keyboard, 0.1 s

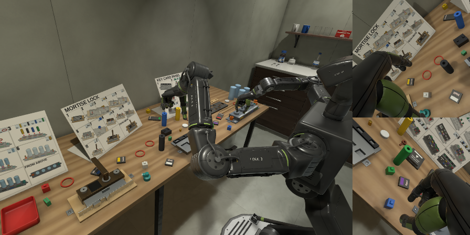R 448 537 1069, 1 100 -1, -84 1 54, 14, tips 15 26 125, 15 66 125, 6 43 74, -10 40 66, -21 39 59. L 18 378 708, 0 100 0, 70 0 -71, 96, tips 15 12 123, 24 -105 124, 6 -106 125, -10 -40 67, -21 -40 60. Base. Camera 703, 3 50 87, 100 -7 0

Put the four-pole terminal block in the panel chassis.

B 4 10 0.0
